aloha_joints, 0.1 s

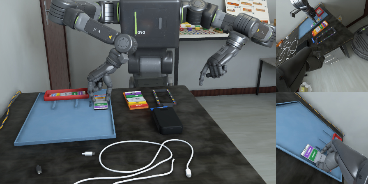R joints 108 23 -114 95 77 -101 150, 523 -176 771, 0 0 -100, 20 -98 0, 19, tips 15 22 125, 14 68 126, 7 44 64, -10 41 57, -21 41 52. L joints 65 62 -46 107 95 -80 -35, 464 265 822, -3 11 -99, -29 95 11, 0, tips 33 -77 94, 28 -109 121, 6 -41 64, -10 -37 59, -22 -37 55. Torso joints 170. Base. Camera 1502 31 1161, -94 -6 -35, -6 100 -1
[1.135, 1.086, -0.811, 1.865, 1.658, -1.394, -0.617, 0.00, 0.033, -0.077, 0.094, 0.028, -0.109, 0.121, 0.006, -0.041, 0.064, -0.010, -0.037, 0.059, -0.022, -0.037, 0.055, 1.891, 0.402, -1.987, 1.661, 1.340, -1.763, 2.619, 0.20, 0.015, 0.022, 0.125, 0.014, 0.068, 0.126, 0.007, 0.044, 0.064, -0.010, 0.041, 0.057, -0.021, 0.041, 0.052, 0.170, 0.000, 0.000, 0.000]

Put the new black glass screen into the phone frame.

[1.135, 1.087, -0.810, 1.867, 1.659, -1.393, -0.617, 0.00, 0.033, -0.078, 0.094, 0.028, -0.109, 0.121, 0.006, -0.040, 0.065, -0.010, -0.037, 0.059, -0.022, -0.038, 0.055, 1.913, 0.408, -1.973, 1.682, 1.351, -1.781, 2.604, 0.05, 0.017, 0.044, 0.119, 0.018, 0.047, 0.119, 0.007, 0.044, 0.064, -0.011, 0.042, 0.057, -0.021, 0.041, 0.051, 0.170, 0.000, 0.000, 0.000]
